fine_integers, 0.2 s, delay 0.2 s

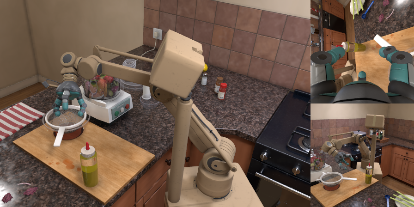R 231 601 1154, -78 8 -62, 62 -6 -79, 84, tips 0 -52 119, 45 26 119, -45 26 120. Camera -832 458 1842, 83 -17 -53, -17 -98 5
23067,60096,115401,-17458,-15880,7696,8369,0,-5247,11947,4510,2604,11936,-4519,2609,11957

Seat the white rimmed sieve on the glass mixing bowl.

24014,58429,115909,-17439,-15882,7733,8449,0,-5228,11941,4502,2564,11931,-4499,2562,11952
